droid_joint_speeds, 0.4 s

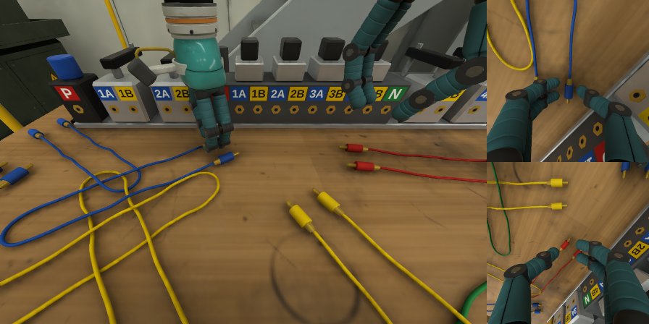R joints 93 63 -80 119 95 -81 42, 382 -158 122, -1 0 -100, 84 54 -1, 25, tips 0 -22 146, 12 20 147, -12 20 147. L joints 91 39 -88 94 89 -74 -76, 449 60 25, -1 1 -100, 86 52 0, 25, tips 0 22 145, 12 -20 147, -12 -20 147. Torso joints 483. Base. Head 0 43. Camera 191 0 204, 73 0 -68, 0 -100 0

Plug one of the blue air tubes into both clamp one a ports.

[0.00, 0.00, 0.00, 0.00, 0.00, 0.00, 0.00, 0.80, 0.000, 0.000, 0.000, 0.000, 0.000, 0.000, 0.000, 0.000, 0.000, -0.04, -0.02, -0.02, -0.02, -0.03, 0.03, 0.00, 0.80, 0.000, 0.000, 0.000, 0.000, 0.000, 0.000, 0.000, 0.000, 0.000, 0.000, 0.000, 0.000, 0.000, 0.00, 0.00]
